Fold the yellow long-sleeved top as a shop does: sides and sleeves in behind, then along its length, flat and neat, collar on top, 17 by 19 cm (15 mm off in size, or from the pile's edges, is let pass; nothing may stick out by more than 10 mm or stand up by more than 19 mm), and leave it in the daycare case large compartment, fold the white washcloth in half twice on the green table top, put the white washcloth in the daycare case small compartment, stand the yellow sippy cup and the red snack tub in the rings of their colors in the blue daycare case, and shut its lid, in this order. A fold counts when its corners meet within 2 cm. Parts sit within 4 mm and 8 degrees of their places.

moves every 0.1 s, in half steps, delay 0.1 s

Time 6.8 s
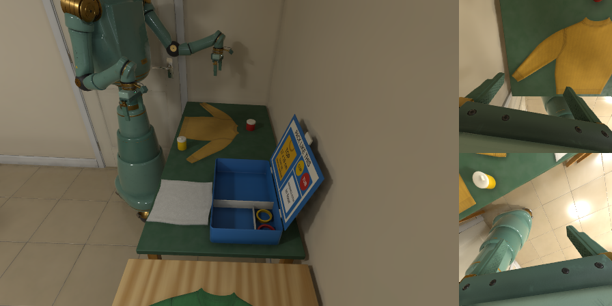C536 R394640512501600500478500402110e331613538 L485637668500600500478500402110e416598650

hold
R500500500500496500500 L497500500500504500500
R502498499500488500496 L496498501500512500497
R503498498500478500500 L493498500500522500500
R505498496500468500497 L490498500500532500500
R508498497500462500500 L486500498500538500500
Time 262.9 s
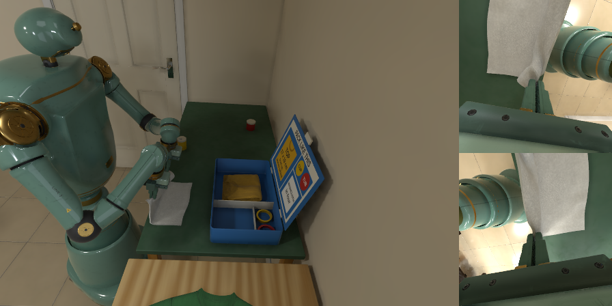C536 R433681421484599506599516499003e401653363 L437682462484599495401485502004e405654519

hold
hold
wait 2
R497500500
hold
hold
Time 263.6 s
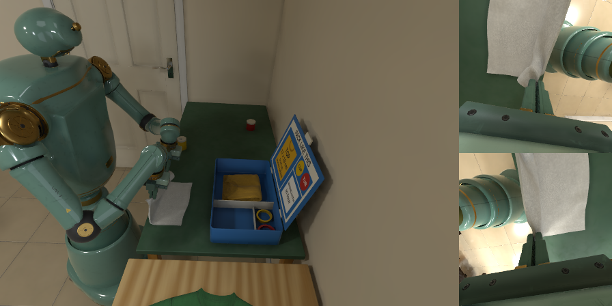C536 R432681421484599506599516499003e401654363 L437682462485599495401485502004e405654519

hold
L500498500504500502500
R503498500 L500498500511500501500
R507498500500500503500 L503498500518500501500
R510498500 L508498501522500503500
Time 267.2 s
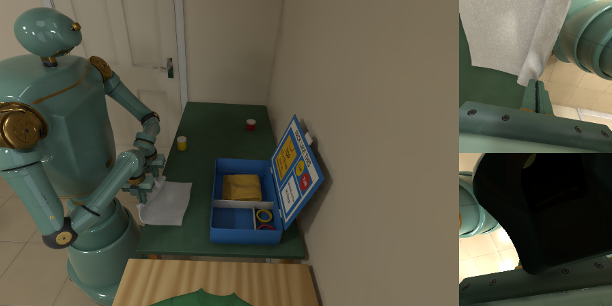C536 R423690421504600505600496498003e381662363 L425693462504598517400503503004e405653521

R546506497501500522500 L550508497504500522500
R553496497501500524500 L556498497507500522500
R554494499501498524500 L556492497507502522500
R552496498503498523500 L554494499507502522500
R550498497501500522500 L556496497506502521500
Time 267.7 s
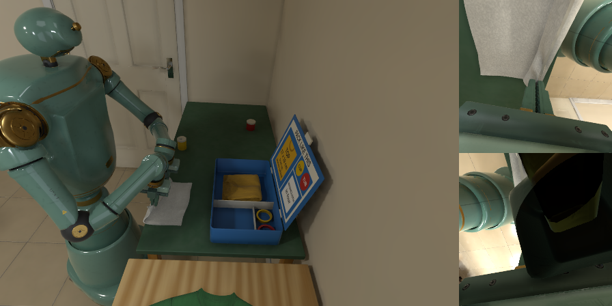C536 R436691421482598505598518500003e396657368 L439694462484596523402483503004e414648513

R550498497501500522500 L553498497505504519500
R548504496502500519500 L549500498503504518500
R542508498501500514500 L543504497503502513500e517484457
R529510498500500510500 L532504498502502509500e506492462
R520508500499500506500 L519504498502502506500
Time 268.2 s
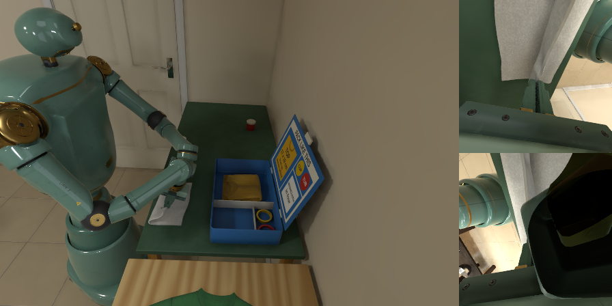C536 R447692420467594505594533500003e408652373 L451694461470592527405468505004e421642502

R510504500500500503500 L510502500
L503502500500500500500
hold
hold
R502504499501500502500 L503502500498498501500
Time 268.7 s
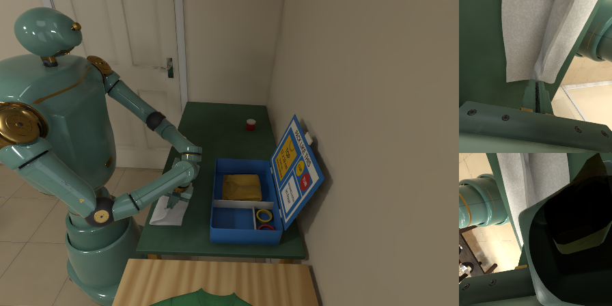C536 R448693420466594505594534500003e408651375 L452695461469591527406467505004e421642500

R507508500501500504500 L507504500495496504500
R514512499499500506500 L512508499492496506500
R517514499499500506500 L514512499490494507500e493504478
R516518501500500507500 L514516499489494509500e492506473
R514518499500500507500 L513518500489494509500e493504475
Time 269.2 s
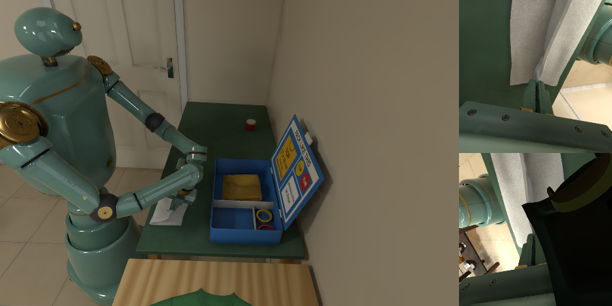C536 R452696420461592506592539500003e411649379 L455698461463591519408462503004e420642496

R514520499500500507500e510496533 L513518500486494508500e496502478
R513520500500500507500 L512518499486494508500e496500478
R508518501499498506500 L507516500485494507500e497500482
R507516500500498503500 L504514499486496505500e496500488
R504510499500500503500e501498522 L503510500490498503500e497502492
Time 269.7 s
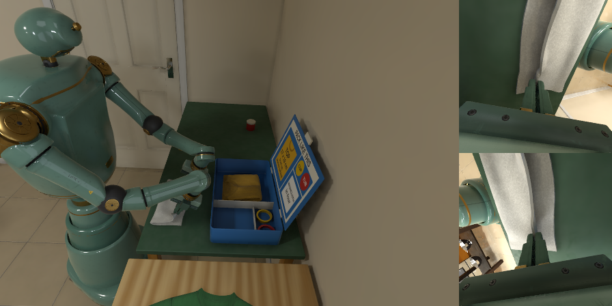C536 R455701420456589505590544501003e414647386 L458702461455589506411455504004e419642491

R501508502 L502508499491498502500
hold
hold
hold
R505500496 L501500502496496501500
R509504495500500500510 L504504505490492500510
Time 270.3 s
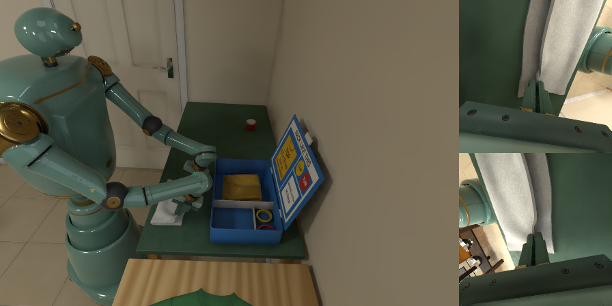C536 R455702420455589505589545501003e414647388 L458703461455589502411455505004e419643491

R512504496501500494507 L508506504491494495506e487514503
R512506499500500490513 L511506501496498488506e482516496
R514506499499500483500e483514511 L516504498499500483500
R517506499500500480507e478518514 L517504499499498483500
R518502501499502478500 L518502501499498478500
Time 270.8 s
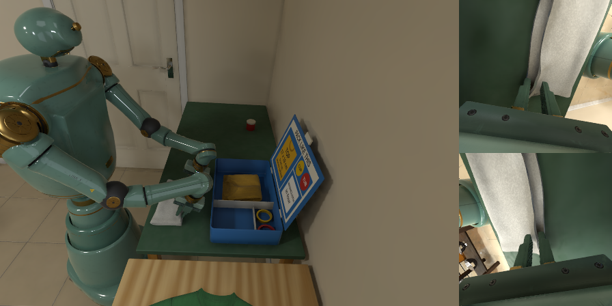C536 R459704419463593506593537501017e411649390 L461705461463593496407463504020e415646491

R517502499499502478500 L516502501500498477500
R516500501499500478500 L514500499500500477500
R516498501500500480500 L514498499500500480500
R514498499499502483500 L514498499501500484500
R512496499500502487500 L513496500500498487500
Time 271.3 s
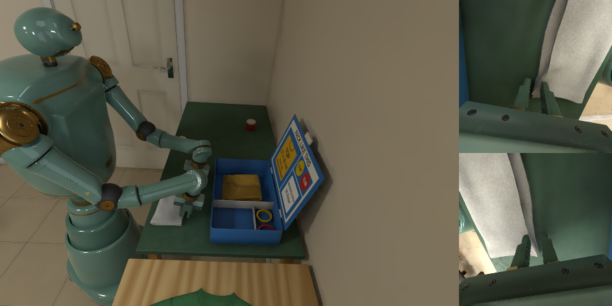C536 R464704419480598506598520500020e406653391 L466705461480598495402481503020e409651492

R508488501500500490500 L509488498500498490500
R504476502500500490503 L504476499500500490504
R498460501499500488500 L498460501499500488500
R492444499499500486504 L491444502500500487500
R487432500499500486500e496504458 L486432501500500487500
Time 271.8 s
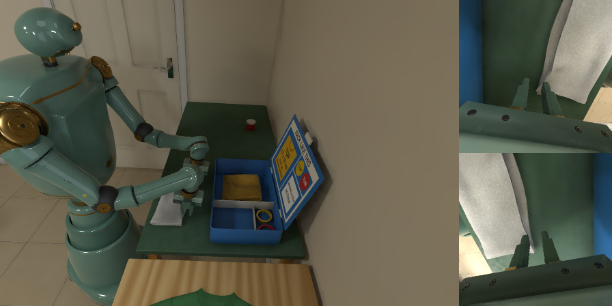C536 R465698419491599505600509499025e403656389 L467699461491599494400491502024e406654495

R486432501499500488500e503500455 L484432499500500487500
R490458500501500494500e505498471 L489458499500500493500
R496484501 L494484499
hold
hold
